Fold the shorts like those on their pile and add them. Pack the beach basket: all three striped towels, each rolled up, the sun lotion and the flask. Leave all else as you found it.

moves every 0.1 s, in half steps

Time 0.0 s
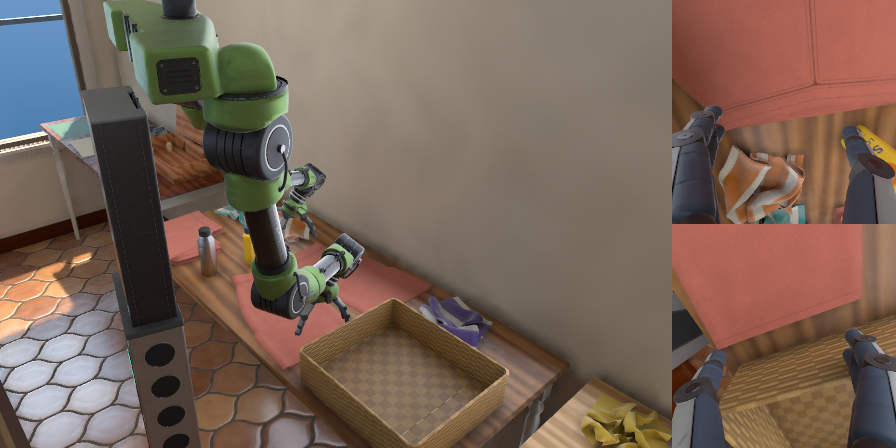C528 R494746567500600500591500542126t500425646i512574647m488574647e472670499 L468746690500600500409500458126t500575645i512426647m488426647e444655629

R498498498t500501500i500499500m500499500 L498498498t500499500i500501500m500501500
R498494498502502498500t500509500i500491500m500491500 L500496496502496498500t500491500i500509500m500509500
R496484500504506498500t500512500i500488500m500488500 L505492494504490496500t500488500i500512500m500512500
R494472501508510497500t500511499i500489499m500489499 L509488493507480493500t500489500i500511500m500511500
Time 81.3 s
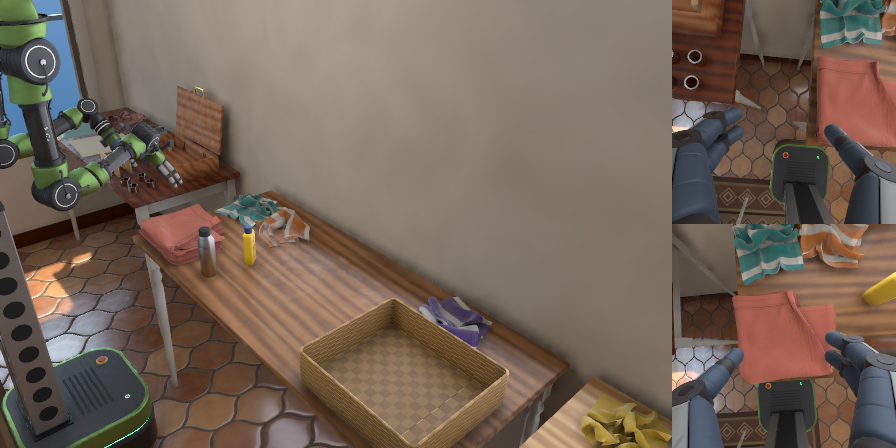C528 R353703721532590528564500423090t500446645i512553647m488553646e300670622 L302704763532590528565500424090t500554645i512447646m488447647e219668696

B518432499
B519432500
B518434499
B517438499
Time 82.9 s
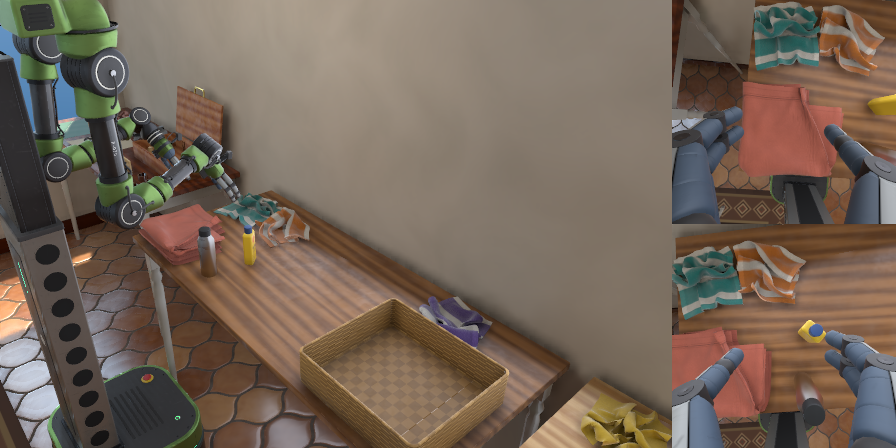C528 R412704696533590527564500423090t500446645i512553647m488553646e356670596 L361704739533590528564500423090t500554645i512447646m488447647e276668670

B556494500
B557494499
B555494499
B550495500
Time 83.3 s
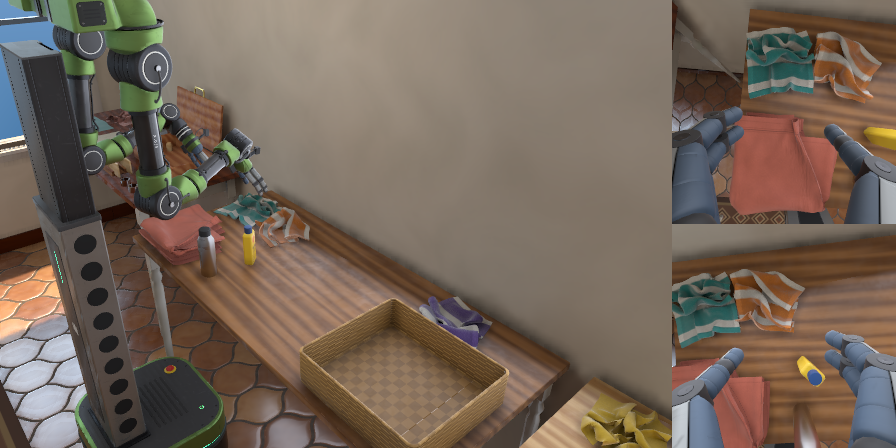C528 R433704710532591527564500423090t500446645i512553647m488553646e376670609 L382704752532591527564500423090t500554645i512447646m488447647e296668683

B542496500
B532497500
B521498500
hold
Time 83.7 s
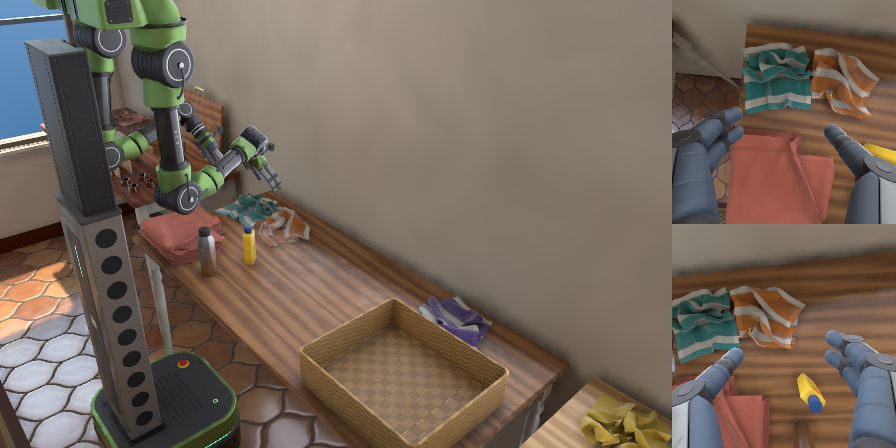C528 R443704717532591527564500423090t500446645i512553647m488553646e387670617 L392704759532591527564500423090t500554645i512447646m488447647e307668691

hold
hold
hold
hold
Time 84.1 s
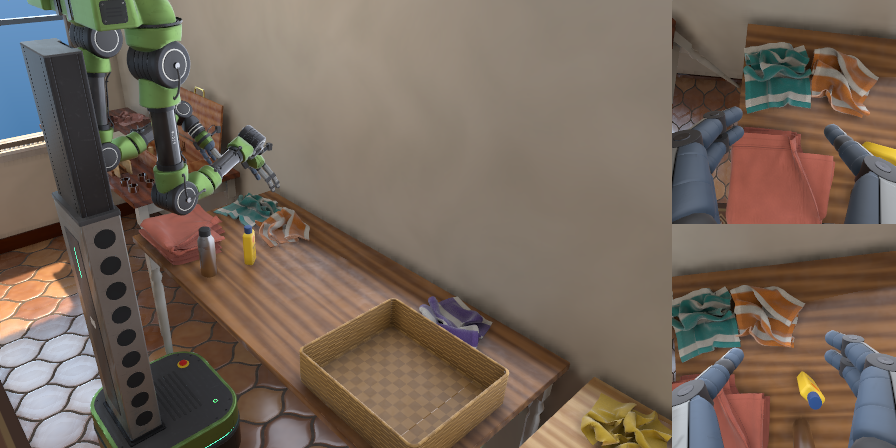C528 R441704716532591527564500423090t500446645i512553647m488553646e387670617 L390704758532590528564500423090t500554645i512447646m488447647e307668691

hold
hold
hold
hold
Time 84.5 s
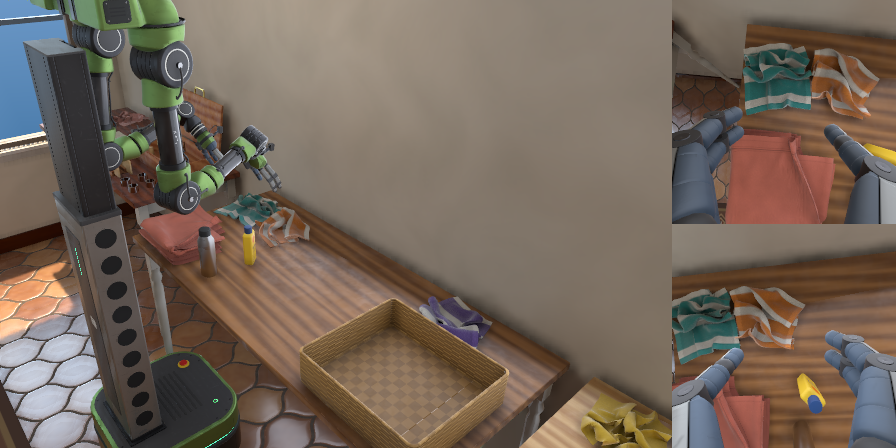C528 R442704717532591527564500423090t500446645i512553647m488553646e388670618 L392704759532591527564500423090t500554645i512447646m488447647e308668692

hold
hold
hold
hold
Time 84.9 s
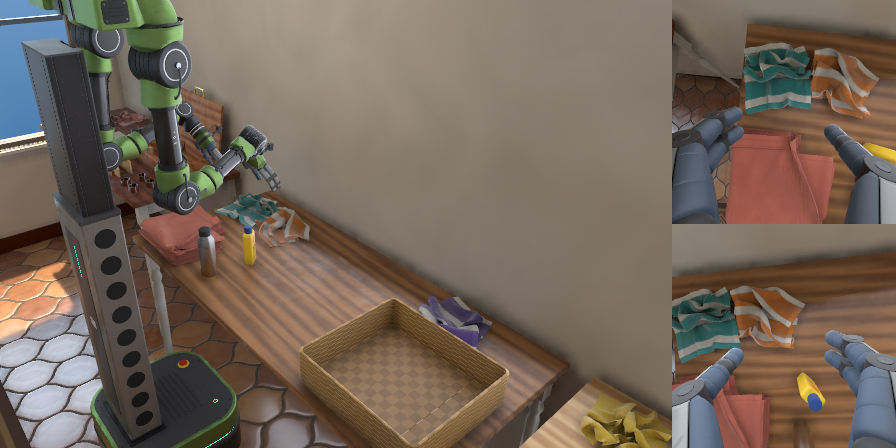C528 R442704716532591527564500423090t500446645i512553647m488553646e388670617 L391704759532591527564500423090t500554645i512447646m488447647e308668691

R506500503501494494500t500504500i500496500m500495500 L501500508506504499500t500495500i500505500m500504500
R512500505499490486500t500512500i500489500m500488500 L500498518512510497500t500487500i500512500m500511500
R519498510501480476500t500512500i500488500m500488500 L499496530523516496500t500487500i500512500m500511500
R525498515501474470500t500512500i500488500m500488500 L500494540531522495500t500488500i500512500m500512500
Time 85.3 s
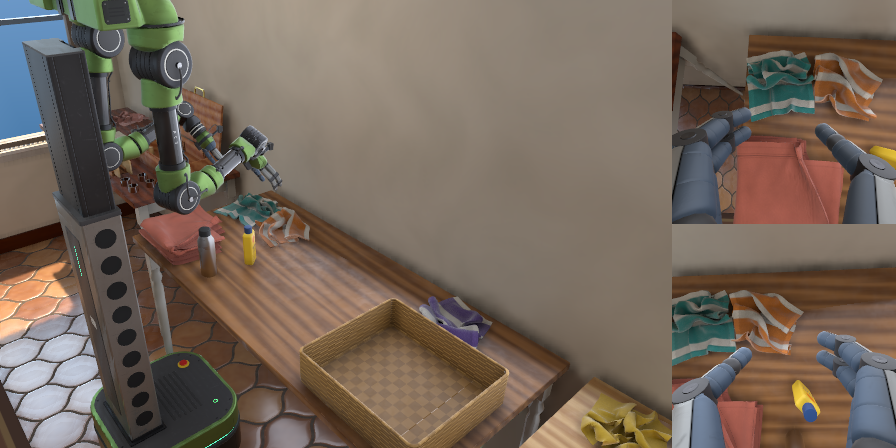C528 R444704717536589529568496426072t500455646i512544647m488544646e388670618 L392704761534589531561504421071t500544645i512456646m488456647e308668692

R526496517502470466500t500503500i500498500m500497500 L501494544537526494500t500497500i500503500m500502500
R528498519500468462500t500511498i500492499m500491499 L503492549539526492500t500489498i500509499m500509499
R526496521500468462500t500502500i500498500m500499500 L503492547537528494500t500498500i500501500m500502500
R524496523500468462500t500511498i500490499m500491499 L504492543537528494500t500489499i500509499m500509499
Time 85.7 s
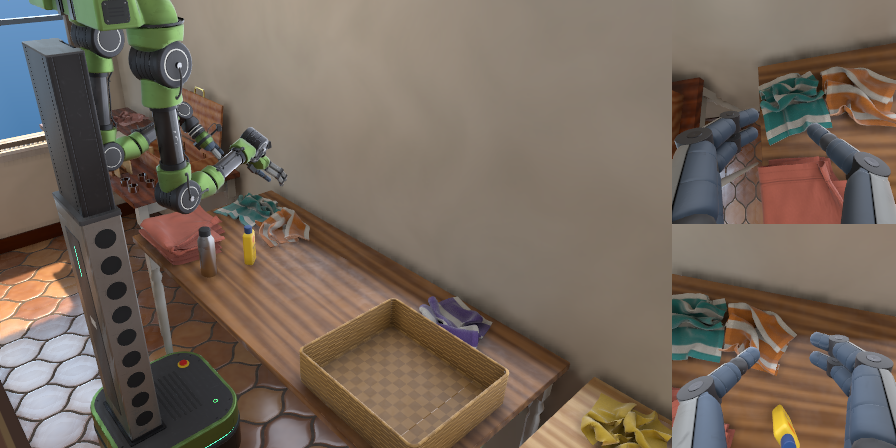C528 R449704721548580536577482439055t500464645i512537646m488536646e388670619 L392703769543580543549519415053t500534644i512464646m488464646e309669692

R522494524500468462500t500498501i500499501m500500501 L504490541537528496500t500503501i500500501m500501500
R520492524498466462500i500501500 L504490539537528496500
R516492524498466464500i500503500 L504488537539528496500
R514490524498466464500 L503488532538528498500m500498500
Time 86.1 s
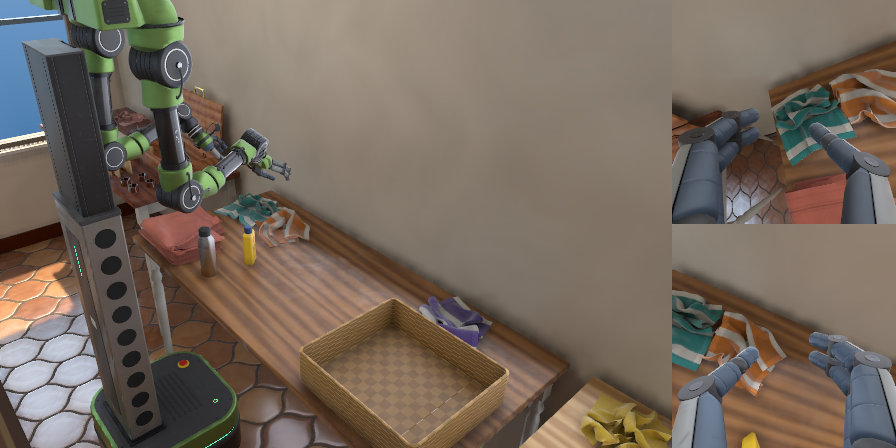C528 R453702726556568547582462456055t500463646i512536647m488535647e389670620 L394701777554567551534538414055t500537645i512465647m488465646e310669692

R509492525498466464500 L505488531536530498500
R507490527498466464500 L505486529536530498500
R503490528498466466500 L505486527536530500500
R503490528498466466500 L505486525536530500500
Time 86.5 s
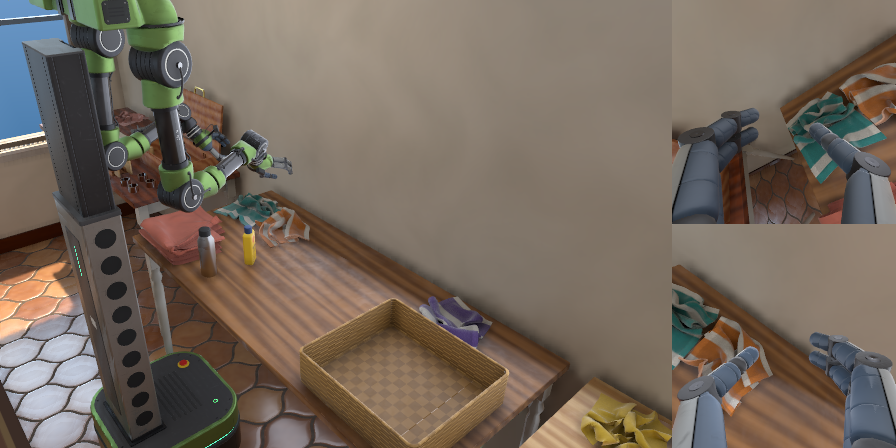C528 R454701731559557557579445473056t500463646i512536646m488535647e390670621 L395699782563556554520555419056t500537645i512465647m488464646e311669693

R499490528496464465500 L506488521536530500500
R497490528496464465500 L506488519536530500500
R495490530496464465500 L506488515536530502500
R493492529496464465500 L509488511534530502500
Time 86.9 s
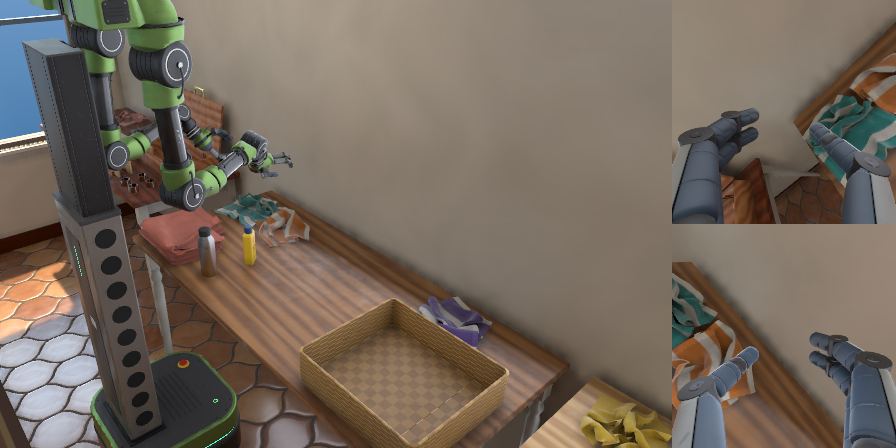C528 R454699735557548567572432488056t500463646i512536646m488535647e391670622 L396697785571546553509569428056t500537645i512465647m488464646e312669694

R489492529496464465500 L509490509534530504500
R487494529496464465500 L507490509534530504500
R483494528495464467500 L505492507534532504500
R481494526493464467500 L503494506534532504500
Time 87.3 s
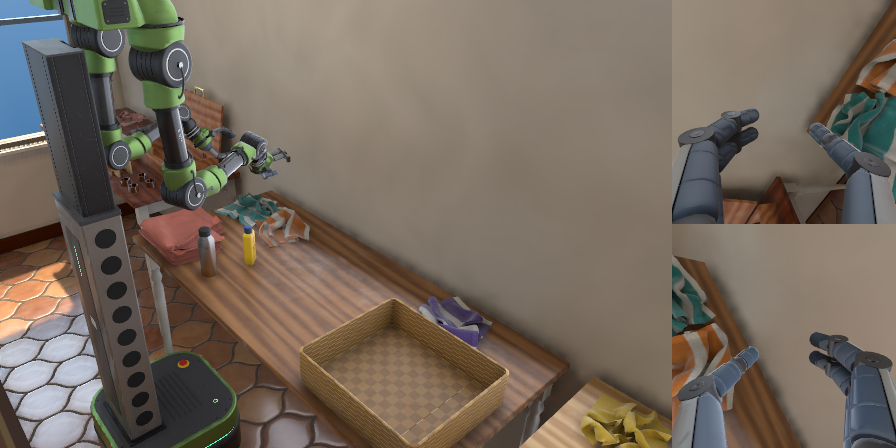C528 R452698741550539578556418505056t500463646i512536646m488535647e391670624 L398695787580537547494583444056t500537645i512465647m488464646e313669695

R479496526493464467500 L506494503534532506500
R477496526493462467500 L506494501534532506500
R475498526493462467500 L506494499534532506500
R475498526493462467500 L506496497534532506500
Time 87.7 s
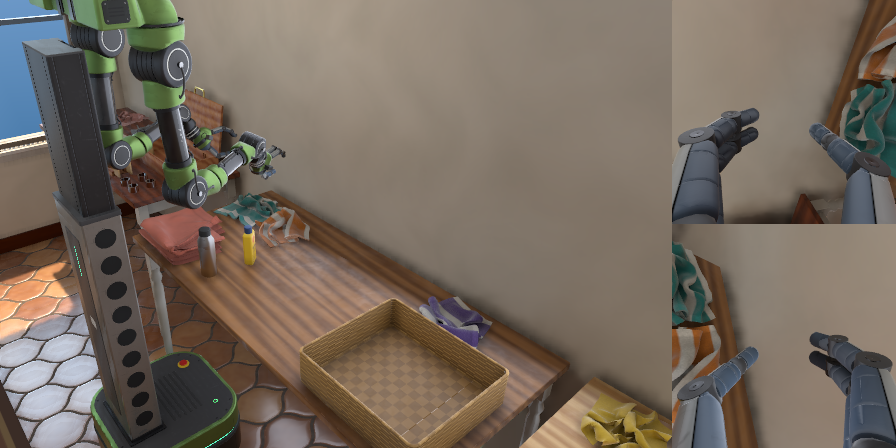C528 R448698746539533586538409518056t500463646i512536646m488535647e392669625 L399694787587532538483591463056t500537645i512465647m488464646e314669696

R473500525493464469500 L507498495533532508500
R473500525491464469500 L505500494533532508500
R471500525491462469500 L505502492533532510500
R469502523491462469500 L503502492533532510500
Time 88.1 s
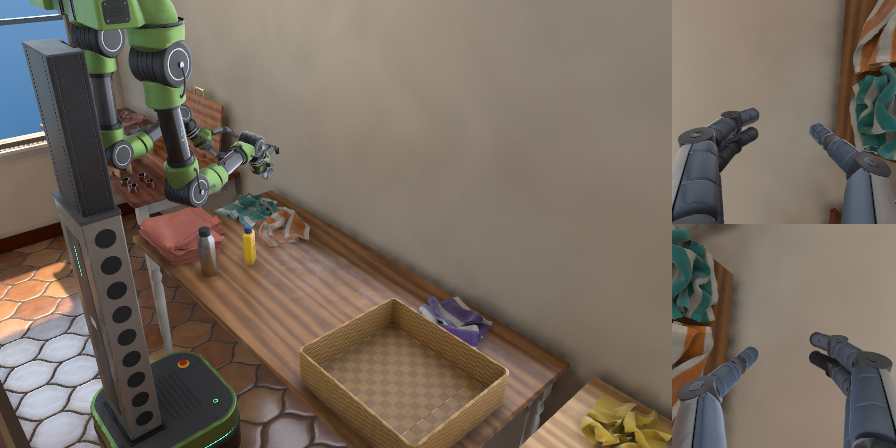C528 R444698750528532591519406527056t500463646i512536646m488535647e393669627 L400695787591529528475595481056t500537645i512465647m488464646e315669697

R468504521491462469500 L503504490533534510500
R468506519491462469500 L503504488531534509500
R468506519491462469500 L503506488531534509500
R470506517491464471500 L503506490529530511500
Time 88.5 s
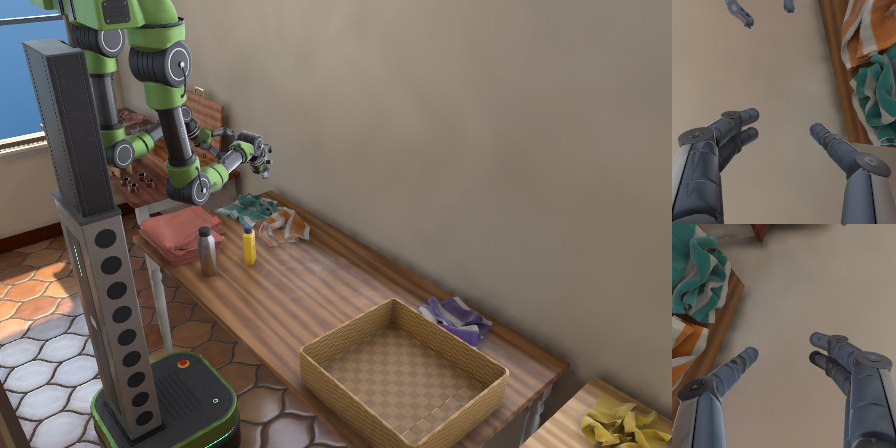C528 R438699754512533594493406534056t500463646i512536646m488535647e394669629 L401696785594531515468594507056t500537645i512465647m488464646e315670698

R477504512492474479500 L503504492521522508500
L501502494
hold
R498500498
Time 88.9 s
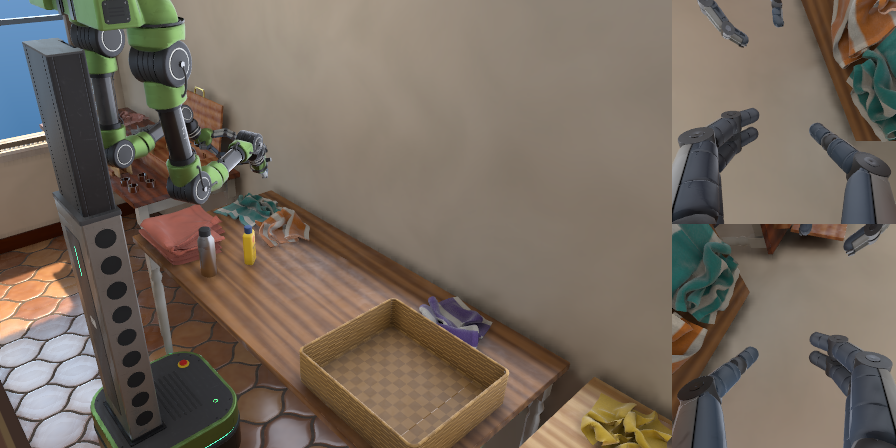C528 R435700756506535593483408536056t500463646i512536646m488535647e394669631 L401696784594533510466593516056t500537645i512465647m488464646e315670699

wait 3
R500498498
R502494498 L502496498
L502494498
R502494498
